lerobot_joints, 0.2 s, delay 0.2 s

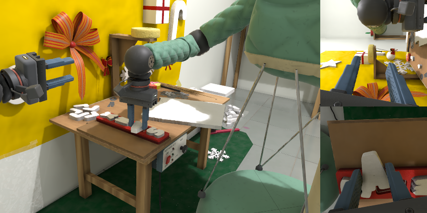R joints 55 7 -96 109 54 -92 -2, 432 222 468, 0 0 -100, 97 26 0, 37. L joints 66 84 -105 108 4 70 125, 514 407 661, -3 -100 7, 25 -7 -97, 41. Torso joints 444. Camera -75 787 827, 56 -75 -36, -79 -61 5
{"right_j1.pos": 55.1, "right_j2.pos": 7.5, "right_j3.pos": -95.8, "right_j4.pos": 109.4, "right_j5.pos": 53.8, "right_j6.pos": -91.9, "right_j7.pos": -2.0, "right_grip.pos": 34, "left_j1.pos": 66.3, "left_j2.pos": 84.4, "left_j3.pos": -104.8, "left_j4.pos": 108.2, "left_j5.pos": 3.7, "left_j6.pos": 69.9, "left_j7.pos": 125.4, "left_grip.pos": 37, "t1.pos": 444.3}

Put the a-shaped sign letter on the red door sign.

{"right_j1.pos": 50.2, "right_j2.pos": 9.1, "right_j3.pos": -90.5, "right_j4.pos": 110.1, "right_j5.pos": 50.0, "right_j6.pos": -96.4, "right_j7.pos": 21.5, "right_grip.pos": 28, "left_j1.pos": 66.3, "left_j2.pos": 84.4, "left_j3.pos": -104.8, "left_j4.pos": 108.2, "left_j5.pos": 3.7, "left_j6.pos": 69.9, "left_j7.pos": 125.4, "left_grip.pos": 37, "t1.pos": 444.3}
